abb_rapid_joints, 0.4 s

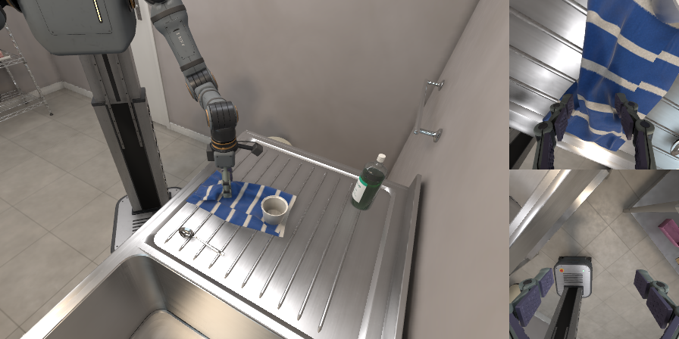R joints 56 0 59 0 -116 0, 642 -216 200, 0 0 -100, 0 -100 0, 106. L joints 16 20 91 17 -106 75, 499 336 32, 2 5 -100, 97 -24 0, 59. Torso joints 829. Camera 1059 226 601, -71 24 -67, 28 96 5
T_ROB_R: MoveAbsJ [56.4,0.0,59.5,0.0,-115.8,0.0], vmax, fine, tool0;
T_ROB_R: g_MoveTo 106.0;
T_ROB_L: MoveAbsJ [15.8,19.6,91.2,16.8,-105.8,75.4], vmax, fine, tool0;
T_ROB_L: g_MoveTo 59.4;
Set_torso [829.2];

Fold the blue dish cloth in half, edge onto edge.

T_ROB_R: MoveAbsJ [56.5,0.0,59.4,0.0,-115.8,0.0], vmax, fine, tool0;
T_ROB_L: MoveAbsJ [15.5,18.7,89.3,15.8,-103.6,74.9], vmax, fine, tool0;
